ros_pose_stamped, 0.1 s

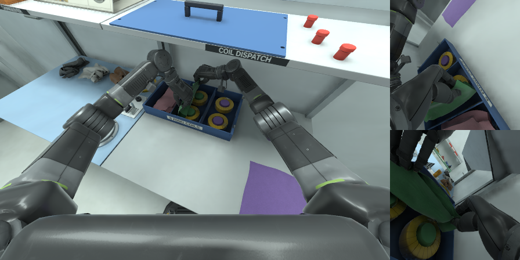R 706 -15 111, 37 33 -87, 23 87 44, 0, tips 14 44 124, 22 53 126, 3 51 126, -12 47 122, -28 49 110. L 530 64 113, 20 14 -97, 35 91 20, 0, tips 16 -38 125, 22 -52 126, 4 -47 126, -12 -47 121, -28 -49 109. Base. Head 0 54. Camera 85 0 575, 55 0 -84, 0 -100 0
right_pose: {position: {x: 0.7058, y: -0.0146, z: 0.1113}, orientation: {x: 0.157, y: 0.953, z: 0.202, w: 0.163}}
right_gripper: {position: 0.0000}
right_thumb: {thumb_x: 0.0139, thumb_y: 0.0438, thumb_z: 0.1236}
right_index: {index_x: 0.0223, index_y: 0.0526, index_z: 0.1264}
right_middle: {middle_x: 0.0030, middle_y: 0.0509, middle_z: 0.1255}
right_ring: {ring_x: -0.0122, ring_y: 0.0465, ring_z: 0.1219}
right_little: {little_x: -0.0276, little_y: 0.0487, little_z: 0.1096}
left_pose: {position: {x: 0.5304, y: 0.0637, z: 0.1134}, orientation: {x: 0.188, y: 0.975, z: 0.088, w: 0.083}}
left_gripper: {position: 0.0000}
left_thumb: {thumb_x: 0.0164, thumb_y: -0.0382, thumb_z: 0.1246}
left_index: {index_x: 0.0217, index_y: -0.0522, index_z: 0.1262}
left_middle: {middle_x: 0.0039, middle_y: -0.0474, middle_z: 0.1257}
left_ring: {ring_x: -0.0124, ring_y: -0.0473, ring_z: 0.1213}
left_little: {little_x: -0.0281, little_y: -0.0494, little_z: 0.1088}
base: {forward: 0.0000, left: 0.0000, turn_left: 0.000}
head: {pan: 0.000, tilt: 0.949}

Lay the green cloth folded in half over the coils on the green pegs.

right_pose: {position: {x: 0.7025, y: -0.0256, z: 0.1012}, orientation: {x: 0.156, y: 0.951, z: 0.215, w: 0.160}}
right_thumb: {thumb_x: 0.0239, thumb_y: 0.0933, thumb_z: 0.0852}
right_index: {index_x: 0.0172, index_y: 0.0187, index_z: 0.1061}
right_middle: {middle_x: 0.0050, middle_y: 0.0345, middle_z: 0.1159}
right_little: {little_x: -0.0277, little_y: 0.0486, little_z: 0.1096}
left_pose: {position: {x: 0.5248, y: 0.0514, z: 0.1039}, orientation: {x: 0.182, y: 0.970, z: 0.136, w: 0.086}}
left_gripper: {position: 0.0001}
left_thumb: {thumb_x: 0.0247, thumb_y: -0.0921, thumb_z: 0.0858}
left_index: {index_x: 0.0174, index_y: -0.0174, index_z: 0.1059}
left_middle: {middle_x: 0.0058, middle_y: -0.0319, middle_z: 0.1156}
left_ring: {ring_x: -0.0124, ring_y: -0.0471, ring_z: 0.1212}
left_little: {little_x: -0.0277, little_y: -0.0496, little_z: 0.1092}
base: {forward: 0.0001, left: 0.0001, turn_left: 0.000}
head: {pan: -0.001, tilt: 0.948}
